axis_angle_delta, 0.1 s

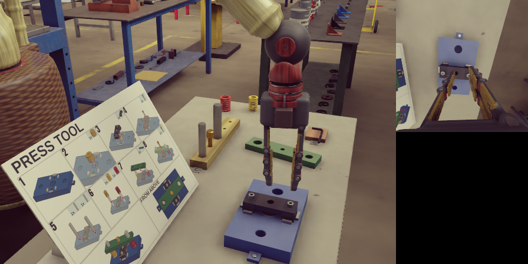R 794 -24 111, 5 -6 -100, 99 10 4, 38. Base. Camera 867 -752 567, -30 85 -44, 94 33 -1

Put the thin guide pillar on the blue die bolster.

position: -1.0 0.8 0.5; rotation: -0.16 -0.03 0.99 10.1
base: 0.0 0.0 0.0
